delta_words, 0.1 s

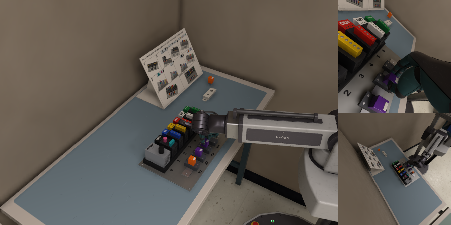R 180 1067 1057, -1 100 0, 53 0 85, 17, tips 15 32 121, 24 65 123, 7 65 122, -8 29 64, -17 31 56. Base. Camera 1142, 1 65 76, 100 -1 0

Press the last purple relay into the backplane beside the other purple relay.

R right 1 down 5 close 15t501512496i498494498m499493498r500500498l501500501
